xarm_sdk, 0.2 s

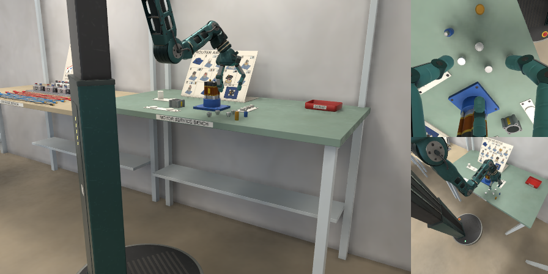R 459 112 976, 1 0 -100, -85 53 0, 81, tips 0 -49 153, 43 25 153, -42 24 153. Base. Camera -300 -1185 1166, 43 86 -26, 89 -45 0
arm.set_servo_cartesian([459.3, 112.4, 976.3, -179.7, 0.3, -122.3])
arm.set_gripper_position(467)
arm.move_thumb(0.0, -49.0, 152.8)
arm.move_index(42.6, 24.6, 152.6)
arm.move_middle(-42.0, 24.2, 152.7)
base.move(0.0, 0.0, 0.0)

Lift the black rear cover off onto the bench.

arm.set_servo_cartesian([465.7, 148.0, 1010.3, -180.2, -0.1, -116.7])
arm.set_gripper_position(470)
arm.move_thumb(0.0, -49.2, 152.8)
arm.move_index(43.0, 24.6, 152.7)
arm.move_middle(-42.2, 24.7, 152.7)
